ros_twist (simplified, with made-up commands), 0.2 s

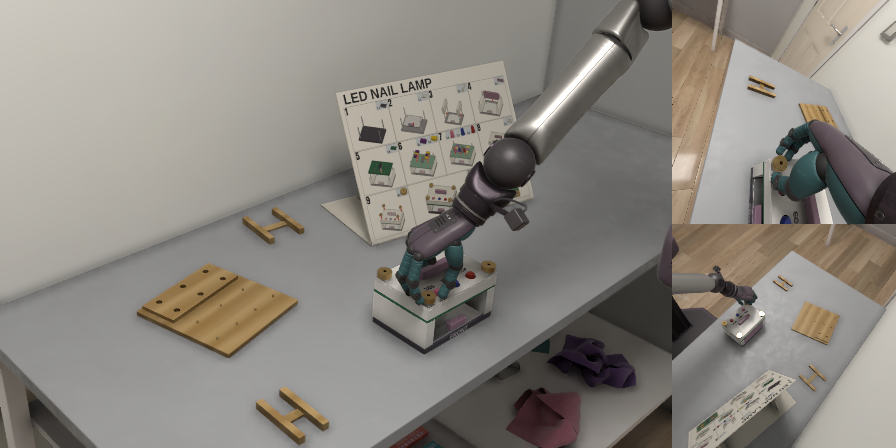R 455 228 111, 0 -1 -100, 49 87 -1, 25, tips 15 26 124, 24 67 125, 5 66 124, -10 43 56, -22 42 51. Base. Camera -275 1161 891, 62 -61 -49, -69 -73 3

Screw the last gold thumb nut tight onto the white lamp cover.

twist: {linear: {x: 0.000, y: 0.000, z: -0.003}, angular: {x: -0.01, y: 0.00, z: 0.69}}
gripper: {position: 0.024}
thumb: {thumb_x: 0.000, thumb_y: 0.000, thumb_z: 0.000}
index: {index_x: 0.000, index_y: 0.000, index_z: 0.000}
middle: {middle_x: 0.000, middle_y: 0.000, middle_z: 0.000}
ring: {ring_x: 0.000, ring_y: 0.000, ring_z: 0.000}
little: {little_x: 0.000, little_y: 0.000, little_z: 0.000}
cmd_vel: {linear: {x: 0.000, y: 0.000}, angular: {z: 0.00}}
